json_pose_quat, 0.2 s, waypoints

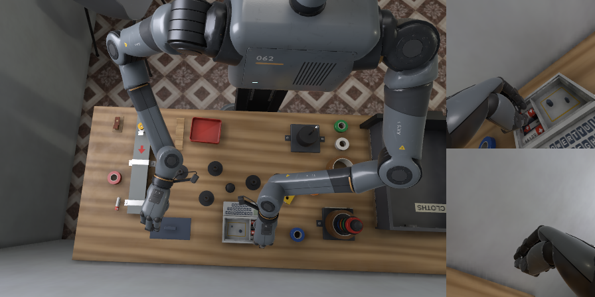R 492 -346 189, 60 -17 -78, 75 -22 63, 0, tips 17 42 123, 24 53 125, 6 50 124, -13 41 61. L 506 -13 55, 4 0 -100, -100 -1 -4, 8, tips 17 -34 123, 25 -58 124, 6 -58 124, -13 -40 66. Base. Camera 449 -138 1129, -22 -1 -97, -5 100 0
{"right": {"position": [0.492, -0.346, 0.189], "rotation": [0.264, 0.754, 0.567, 0.201], "gripper": 0.000, "thumb": [0.017, 0.042, 0.123], "index": [0.024, 0.053, 0.125], "middle": [0.006, 0.050, 0.124], "ring": [-0.013, 0.041, 0.061]}, "left": {"position": [0.506, -0.013, 0.055], "rotation": [0.014, -0.712, 0.702, -0.016], "gripper": 0.008, "thumb": [0.017, -0.034, 0.123], "index": [0.025, -0.058, 0.124], "middle": [0.006, -0.058, 0.124], "ring": [-0.013, -0.040, 0.066]}, "base": [0.000, 0.000, 0.000]}

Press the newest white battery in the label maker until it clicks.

{"right": {"position": [0.491, -0.346, 0.189], "thumb": [0.017, 0.045, 0.122], "index": [0.024, 0.052, 0.124]}, "left": {"position": [0.506, -0.012, 0.057], "rotation": [0.003, -0.712, 0.702, -0.001], "gripper": 0.009, "thumb": [0.017, -0.034, 0.124], "index": [0.025, -0.059, 0.125], "middle": [0.006, -0.059, 0.124], "ring": [-0.014, -0.040, 0.066]}}
